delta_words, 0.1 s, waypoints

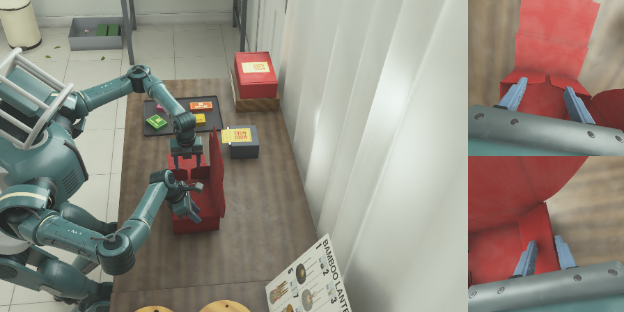R -84 1259 985, 47 88 8, 16 0 -99, 33. L -128 1258 1209, 1 100 0, 99 -1 12, 66. Base. Camera 1341, 2 71 71, 100 -3 0

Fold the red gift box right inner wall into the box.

R right 11 down 21 near 1 tipright 2 close 5 L left 2 down 14 tipleft 1 open 1 B500500500
